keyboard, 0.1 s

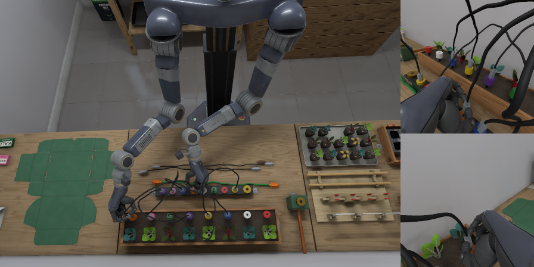R -332 1002 46, 44 68 -59, -78 -4 -63, 3, tips 17 34 106, 18 59 108, 7 45 63, -10 43 55, -22 42 51. L -94 1066 160, -42 69 -58, -79 3 61, 3, tips 18 -33 106, 19 -58 108, 7 -45 63, -11 -43 56, -22 -42 51. Base. Camera 1143, -5 93 37, 100 5 0

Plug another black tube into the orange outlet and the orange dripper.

R> f3 i1 x3 L> d1 f3 l1 x3
